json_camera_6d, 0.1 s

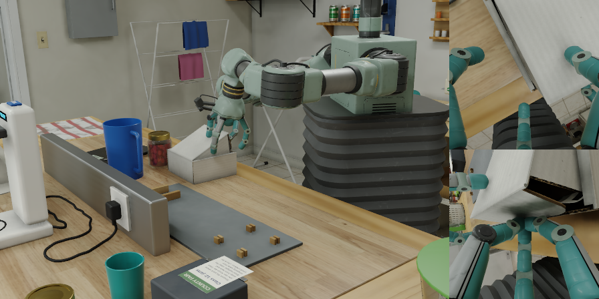R -8 -33 1618, -11 78 -62, 32 62 72, 0, tips 0 -6 147, 6 4 147, -6 4 147. L -9 -21 1505, -20 88 42, -61 -45 65, 104, tips 0 60 147, 52 -30 146, -52 -30 147. Base. Camera 508, -3 -96 -28
{"right": {"position": [-0.008, -0.033, 1.618], "rotation": [-0.940, 0.116, 0.321, 0.322, 0.616, 0.719], "gripper": 0.000, "thumb": [0.000, -0.006, 0.147], "index": [0.006, 0.004, 0.147], "middle": [-0.006, 0.004, 0.147]}, "left": {"position": [-0.009, -0.021, 1.505], "rotation": [-0.766, 0.127, -0.631, -0.612, -0.448, 0.652], "gripper": 0.104, "thumb": [0.000, 0.060, 0.147], "index": [0.052, -0.030, 0.146], "middle": [-0.052, -0.030, 0.147]}, "base": [0.000, 0.000, 0.000]}

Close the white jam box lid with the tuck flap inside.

{"right": {"position": [-0.013, -0.032, 1.615], "rotation": [-0.940, 0.113, 0.322, 0.321, 0.617, 0.719], "gripper": 0.002, "thumb": [0.000, 0.006, 0.141], "index": [-0.009, -0.005, 0.137], "middle": [0.009, -0.005, 0.137]}, "left": {"position": [-0.008, -0.018, 1.505], "rotation": [-0.769, 0.126, -0.627, -0.611, -0.434, 0.662], "gripper": 0.101, "thumb": [0.000, 0.056, 0.147], "index": [0.052, -0.030, 0.146], "middle": [-0.052, -0.030, 0.147]}, "base": [0.000, 0.000, 0.000]}
